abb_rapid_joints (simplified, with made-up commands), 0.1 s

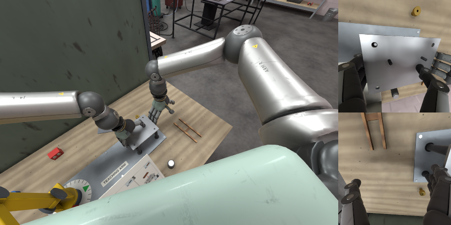R joints 94 19 -113 96 -71 -4 47, 529 -101 106, 8 -7 -99, -47 87 -10, 126, tips 0 -86 138, 23 84 141, 0 84 140, -23 84 140. L joints 94 34 -114 123 -57 -17 -67, 431 75 117, 15 -21 -97, 45 -86 25, 99, tips 0 59 145, 23 -58 147, 0 -58 147, -23 -58 147. Torso joints 806. Base. Camera 125 -20 709, 54 -16 -83, -28 -96 0
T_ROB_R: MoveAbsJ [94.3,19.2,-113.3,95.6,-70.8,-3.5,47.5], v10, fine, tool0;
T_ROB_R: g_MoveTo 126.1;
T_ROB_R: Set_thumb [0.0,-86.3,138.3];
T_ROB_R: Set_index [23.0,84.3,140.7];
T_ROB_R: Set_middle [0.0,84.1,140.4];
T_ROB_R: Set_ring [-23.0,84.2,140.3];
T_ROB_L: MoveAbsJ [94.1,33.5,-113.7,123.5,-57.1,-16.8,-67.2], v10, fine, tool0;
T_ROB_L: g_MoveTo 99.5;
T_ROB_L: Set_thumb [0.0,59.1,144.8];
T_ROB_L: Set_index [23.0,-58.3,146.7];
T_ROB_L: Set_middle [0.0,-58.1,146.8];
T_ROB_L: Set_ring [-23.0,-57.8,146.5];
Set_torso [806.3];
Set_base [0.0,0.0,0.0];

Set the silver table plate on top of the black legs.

T_ROB_R: MoveAbsJ [94.6,18.2,-113.2,95.4,-71.5,-3.1,47.7], v40, fine, tool0;
T_ROB_R: Set_thumb [0.0,-86.6,138.2];
T_ROB_R: Set_index [23.0,88.8,138.1];
T_ROB_R: Set_middle [0.0,90.3,136.8];
T_ROB_R: Set_ring [-23.0,90.9,136.3];
T_ROB_L: MoveAbsJ [93.5,34.2,-113.5,123.2,-55.7,-16.9,-68.3], v30, fine, tool0;
T_ROB_L: g_MoveTo 84.5;
T_ROB_L: Set_thumb [0.0,59.3,144.7];
T_ROB_L: Set_index [23.0,-52.4,147.9];
T_ROB_L: Set_middle [0.0,-52.5,147.4];
T_ROB_L: Set_ring [-23.0,-54.1,147.5];
